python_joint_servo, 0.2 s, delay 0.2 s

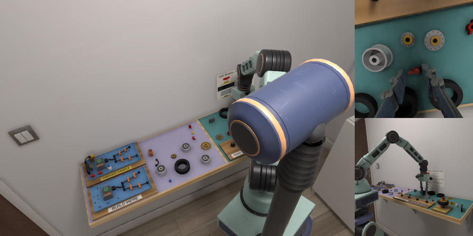R joints 56 41 14 93 -12 48 -22, 398 -389 28, -1 0 -100, 26 96 0, 35. Torso joints 354. Base. Camera -161 465 1005, 57 -43 -70, -68 -72 -11
arm.servo_j([0.981, 0.714, 0.238, 1.620, -0.212, 0.840, -0.389])
arm.gripper.move(0.035)
torso.move(0.354)
base.move(0.000, 0.000, 0.000)

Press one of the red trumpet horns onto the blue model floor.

arm.servo_j([0.980, 0.715, 0.237, 1.620, -0.213, 0.840, -0.388])
arm.gripper.move(0.011)
